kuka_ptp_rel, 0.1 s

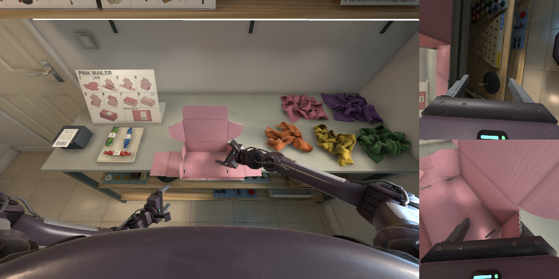R joints 34 45 -72 91 -14 -14 39, 521 -70 876, 51 55 -66, 82 -55 17, 89. L joints 35 57 -123 101 47 -25 -14, 328 205 796, 68 -26 -68, -71 0 -71, 91. Torso joints 860. Base. Head 0 54. Camera 123 -1 1561, 58 0 -81, 0 -100 0

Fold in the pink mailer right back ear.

R: GRIP(94.5)
L: PTP_REL {A1 0.84, A2 -0.47, A3 1.06, A4 -1.18, A5 -2.26, A6 0.14, A7 1.51}
